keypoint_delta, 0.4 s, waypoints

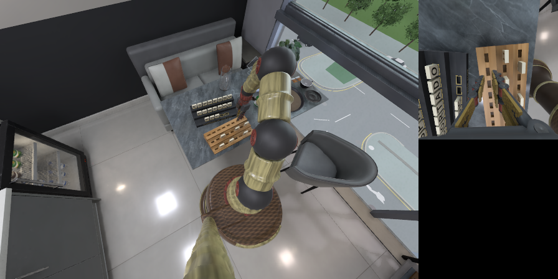R 231 901 631, -1 100 0, 45 0 -89, 19. Base. Camera 1017, 0 90 43, 100 0 0

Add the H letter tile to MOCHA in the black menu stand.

R571510476501501497505500498 B500500500
